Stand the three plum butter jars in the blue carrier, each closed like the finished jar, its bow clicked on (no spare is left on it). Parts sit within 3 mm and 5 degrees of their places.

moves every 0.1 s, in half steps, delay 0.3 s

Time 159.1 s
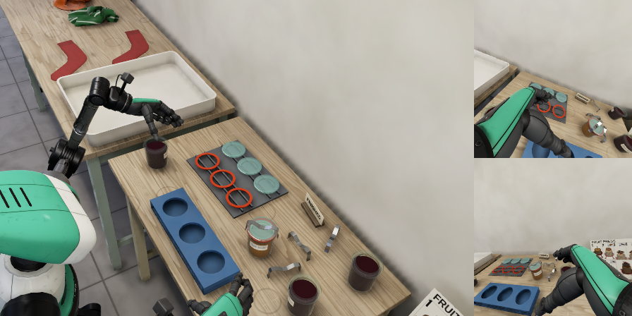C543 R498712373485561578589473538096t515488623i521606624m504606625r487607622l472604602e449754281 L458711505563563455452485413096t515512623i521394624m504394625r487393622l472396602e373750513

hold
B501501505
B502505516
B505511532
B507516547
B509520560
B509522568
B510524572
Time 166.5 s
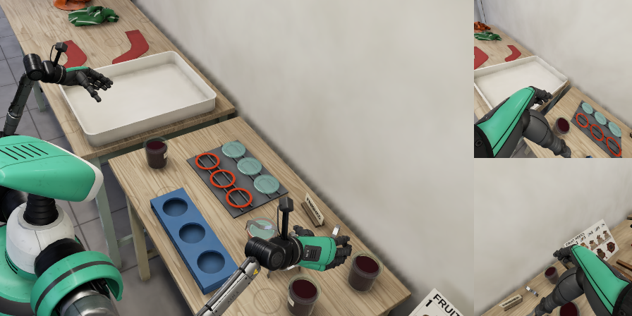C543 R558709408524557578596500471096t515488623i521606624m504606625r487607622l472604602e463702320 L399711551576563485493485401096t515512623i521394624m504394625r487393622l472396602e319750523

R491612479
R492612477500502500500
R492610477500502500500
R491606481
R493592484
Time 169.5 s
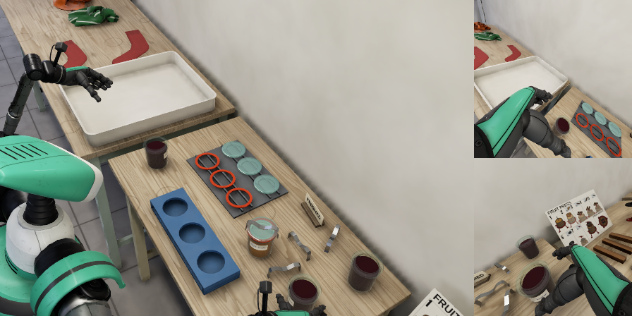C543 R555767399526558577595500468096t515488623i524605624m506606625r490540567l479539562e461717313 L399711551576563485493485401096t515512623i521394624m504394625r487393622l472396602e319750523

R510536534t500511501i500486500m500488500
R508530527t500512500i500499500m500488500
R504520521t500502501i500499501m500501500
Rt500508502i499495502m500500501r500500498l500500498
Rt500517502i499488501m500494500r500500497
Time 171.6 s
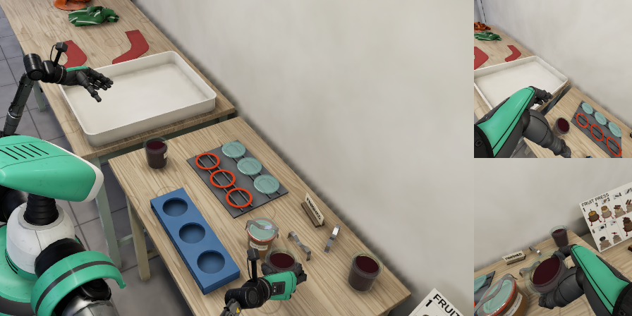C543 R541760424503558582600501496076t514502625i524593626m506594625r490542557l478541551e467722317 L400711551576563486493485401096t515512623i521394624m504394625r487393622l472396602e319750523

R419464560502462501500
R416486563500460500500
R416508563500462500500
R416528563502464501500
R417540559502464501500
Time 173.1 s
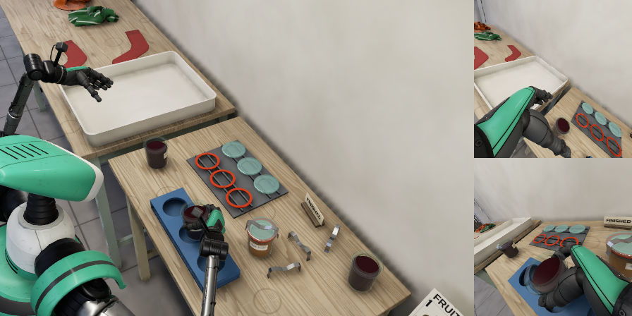C543 R480765467437557553564501576076t514502625i523593626m505594626r489542556l478542551e485748339 L399711551576563485493485401096t515512623i521394624m504394625r487393622l472396602e319750523

hold
Rt506525499r500501500
hold
hold
hold
hold
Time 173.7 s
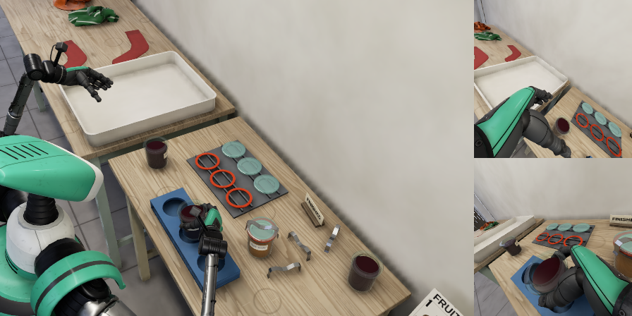C543 R479766469436557551563501578076t514502625i523593626m505594626r489542556l478542551e486749340 L399711551576563485493485401096t515512623i521394624m504394625r487393622l472396602e319750523

R499494497
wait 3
R498496499499500502500
R494498500496500505500
R491498501495500507500
R491496501495500507500
R496498500
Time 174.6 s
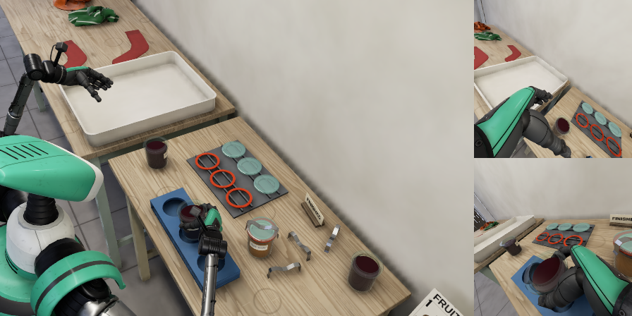C543 R478766468435556551563502578076t515502625i523593626m505594626r490543556l478542551e486749340 L399711551576563485493485401096t515512623i521394624m504394625r487393622l472396602e319750523

R498502499497500501500
R498510499t504524499
R498516499
R499524497
R501526498
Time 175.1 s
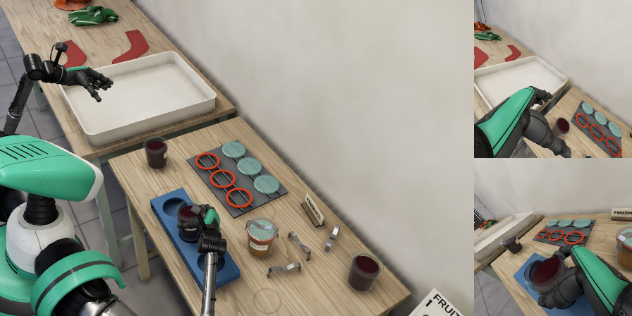C543 R477767469433556549563508578076t515502625i523593626m505594626r490543556l478542551e486750342 L399711551576563485493485401096t515512623i521394624m504394625r487393622l472396602e319750523

R501524498
R500518500
R500514500
R501506498
R499506497
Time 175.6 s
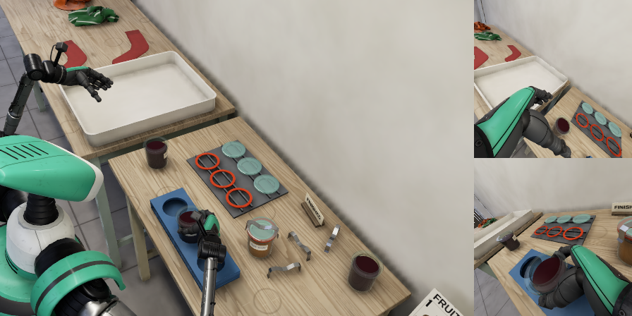C543 R477774469433556549563508578076t514502625i523593626m505594626r490543556l478542551e485752341 L399711551576563485493485401096t515512623i521394624m504394625r487393622l472396602e319750523

R498504499
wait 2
R498500499
R498498499
R501496498
R502498496
R502500496
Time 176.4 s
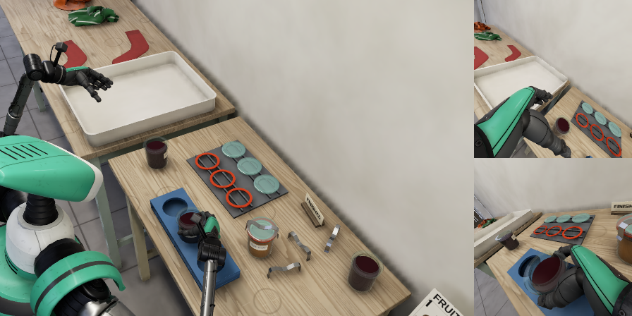C543 R477775468433556549563507577076t516502625i524593626m506593626r490543556l478542551e485752341 L399711551576563485493485401096t515512623i521394624m504394625r487393622l472396602e319750523

R501502498
hold
R498502499
hold
hold
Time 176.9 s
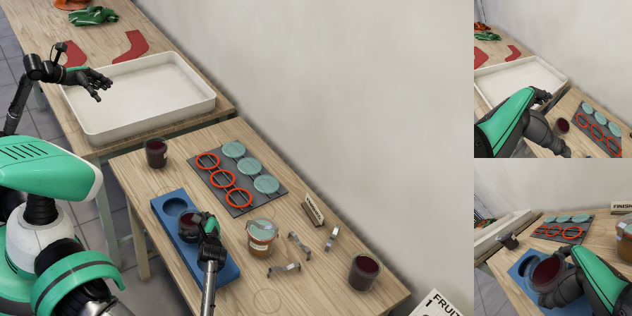C543 R477775468433556549563507578076t515502625i524593626m506593626r490543556l478542551e485752341 L399711551576563485493485401096t515512623i521394624m504394625r487393622l472396602e319750523

R500498500
R501496498
hold
R501496498
R503500499
R503502499
R501502498
hold
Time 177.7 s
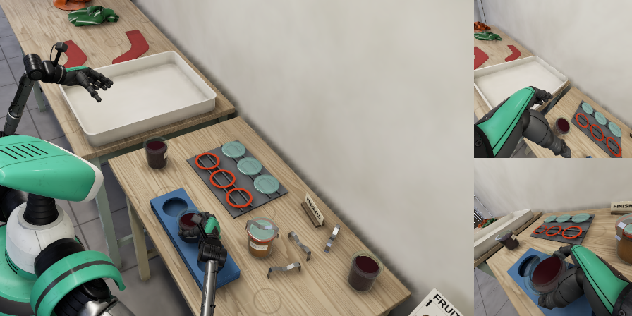C543 R477775468433556549563507578076t515502625i524593626m507594626r490543556l478542551e485752340 L399711551576563485493485401096t515512623i521394624m504394625r487393622l472396602e319750523

hold
R501504498t502512501i499494501m499495500
R503504497t499500500i499500500m499500500
Rt500499500i500501500m500501500
Rt500499500i500502500m500502500
Rt501499500i500502500m500502500
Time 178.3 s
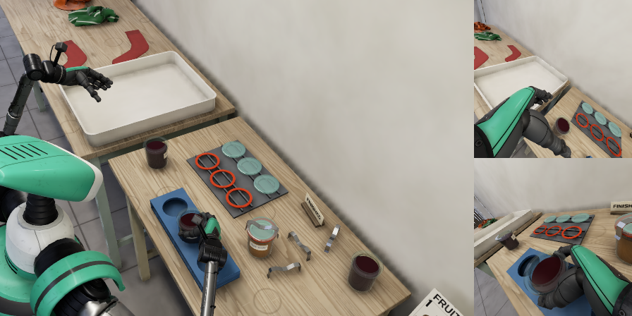C543 R478776468433555549563507578077t515501625i524593626m507594626r490543556l478542551e485752340 L399711551576563485493485401096t515512623i521394624m504394625r487393622l472396602e319750523

Rt500498500i500503500m500503500
Rt500492499i500505500m500508500r500498503l501498503
Rt500488498i499506500m500510500r500497504l500499503
Rt501488497i499507499r500498506l501498506
Rt501492497i499505499
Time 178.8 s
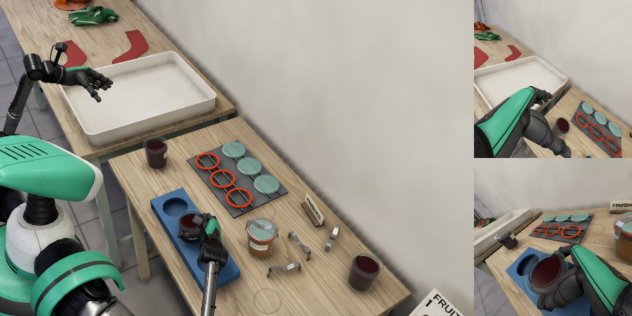C543 R478776467433556549563507578083t515498625i524596626m507597626r490543556l478542551e485752340 L399711551576563485493485401096t515512623i521394624m504394625r487393622l472396602e319750523

Rt501495498i500503499
Rt500509503i500501500m500497500r500500504l501499504
Rt499517503i500499500m500492499
Rt500520502i500499500m500488499l500500502
Rt500505501m500489500
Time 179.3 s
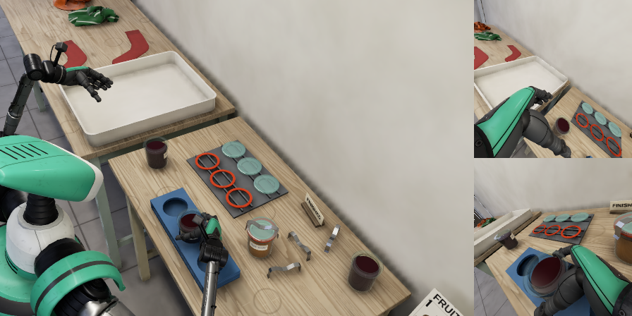C543 R478776467433556549563508578096t516484621i523605624m507606626r490541562l479540557e485752340 L399711551576563485493485401096t515512623i521394624m504394625r487393622l472396602e319750523

Rt500498500i500496501m499500500
Rt500506501i500492502m500499500r500500499l500500499
Rt501516501i500489503m500496500r500500497l501500497
Rt501521501i500489502m500492500
Rm500493500r500500497
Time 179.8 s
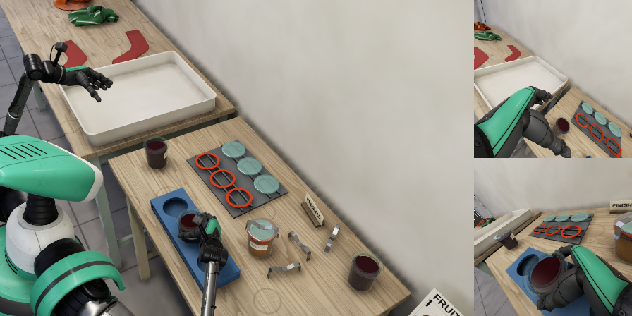C543 R478776467433556549563508577088t515497625i523603625m506596625r490540565l478539559e485752340 L399711551576563485493485401096t515512623i521394624m504394625r487393622l472396602e319750523

Rt501520500i500491501m500490500r500500497l501501498
Rl501501498
Rr500500497l500500498
Rr500501497l500500498
hold
Rr500501498l500501498
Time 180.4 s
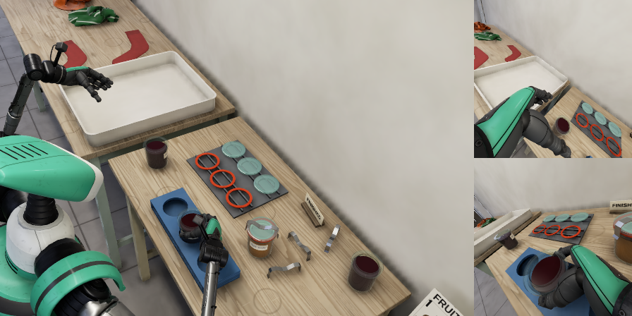C543 R478776467433556549563508577077t515502625i523595626m507595625r490541560l479540555e485752340 L399711551576563485493485401096t515512623i521394624m504394625r487393622l472396602e319750523

hold
R496496500
R496494500r500501498l500501499
R495494502
hold
R497498501
R498502499
hold
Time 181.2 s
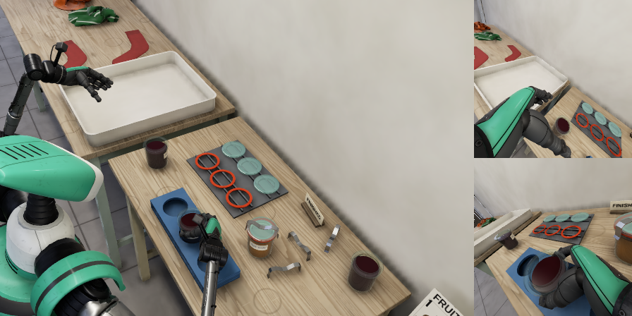C543 R478776468433556549563508578077t513503625i523595626m506595625r490542556l478541552e485752341 L399711551576563485493485401096t515512623i521394624m504394625r487393622l472396602e319750523

hold
hold
R500500500t501509500i500496500m500495500
R501500498t501500500i500499500m500499500
Rt500499500i500501500m500501500
Rt500498500i500502500m500502500
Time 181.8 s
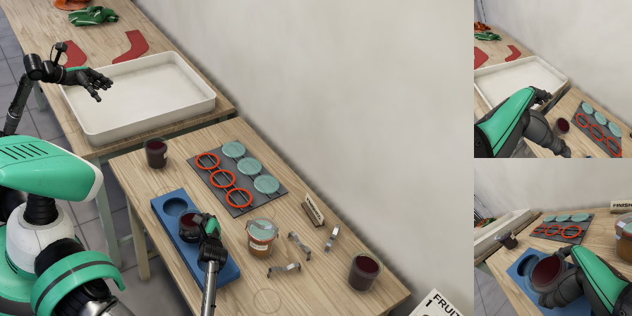C543 R478776468433556549563508577077t514503625i523595626m507595625r490542556l478542551e485752341 L399711551576563485493485401096t515512623i521394624m504394625r487393622l472396602e319750523

Rt500498500m500502500
Rt500498500m500503500
Rt500490499i500504500m500509500r500500503l500499501
Rt500490499i500506499r500499504l501497503
Rt501491498i500508497r500498508l501498505
Ri500506498l501499503
Rl500500502
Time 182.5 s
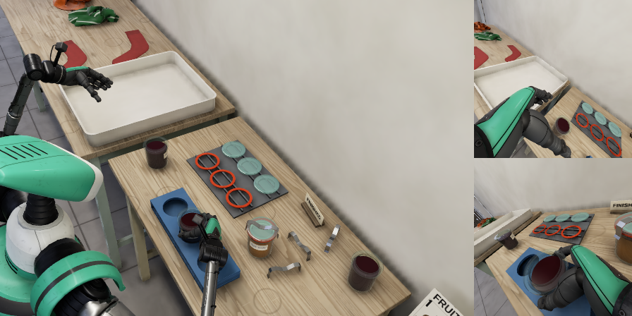C543 R478776468433556549563508578085t514499625i523598626m507599625r490542556l478542551e485752341 L399711551576563485493485401096t515512623i521394624m504394625r487393622l472396602e319750523

Rt500499500i501504498r500500502l500500502
Rr500500502
Ri501500500
R496500500500498500500i501500500l500500502
hold
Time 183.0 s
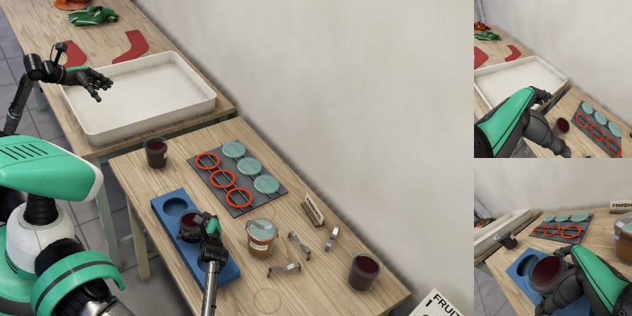C543 R478776468433556549563508577096t515488623i523609623m507606625r490540564l479539556e485752341 L399711551576563485493485401096t515512623i521394624m504394625r487393622l472396602e319750523

R498498499
Ri500499500
hold
hold
Rt500501500i500499500m500498500
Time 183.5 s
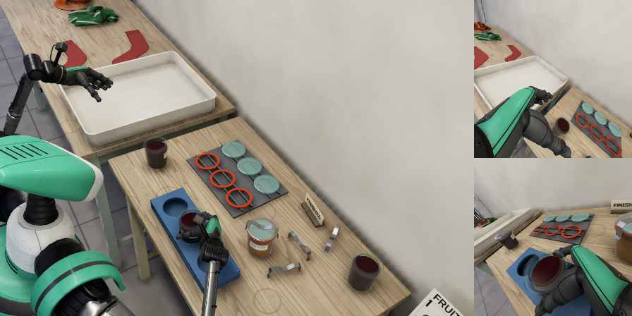C543 R478776468432555548562508578096t515488623i524608624m507606625r490540566l478539559e485752341 L399711551576563485493485401096t515512623i521394624m504394625r487393622l472396602e319750523

Rt500507501m500492500
Rt500511501m500488500
Rt500515501m500488500
Rt500505501i500502500m500500501
Rt500504501i500499500m500501500r500500499
